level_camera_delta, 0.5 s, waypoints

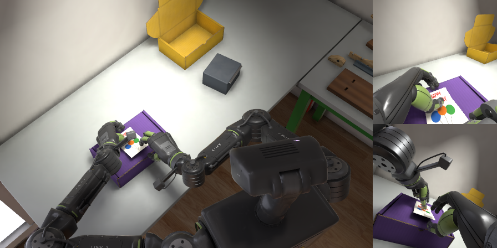R -127 1108 582, -47 81 34, -43 -55 71, 29, tips 15 24 124, 23 68 126, 6 68 125, -10 40 65, -21 39 59. L -216 1140 659, 34 82 46, 62 17 -77, 29, tips 17 -23 125, 23 -67 125, 7 -67 126, -10 -40 66, -21 -39 60. Base. Camera 1234, 0 85 52, 100 0 0

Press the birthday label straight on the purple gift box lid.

R519470506500500500499t500500500i500500499m500500500r500500500l500500499 L526492466499500501503t491501499i500499500m500499499r500500499l501500500 B500500500
